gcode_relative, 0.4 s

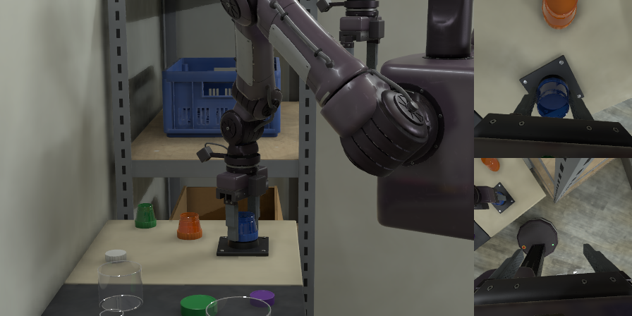R 301 -224 323, 0 0 -100, 0 -100 0, 110. L 437 17 38, 0 -1 -100, -8 -100 1, 57. Base. Camera -328 1260 504, 52 -83 -21, -85 -53 -1

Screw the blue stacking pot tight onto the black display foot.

T2 G91 G1 X0.6 Y0.1 Z0.0 A-0.1 B0.3 C-3.3 S47.0
